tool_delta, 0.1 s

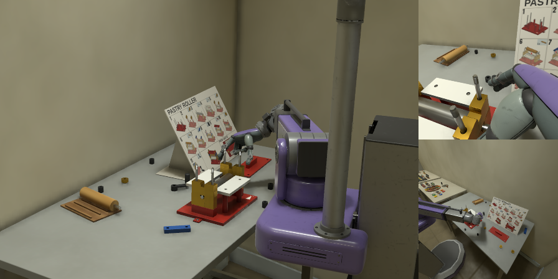R 100 803 2147, -32 74 -60, -88 0 47, 93, tips 15 -7 122, 23 102 119, 6 103 123, -8 29 69, -18 32 60. Base. Camera 1800, 0 32 95, 100 -1 0

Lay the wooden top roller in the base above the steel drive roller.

R498526481501493497497t500505500i501496502m501495500r499502509l500501511 B500500500
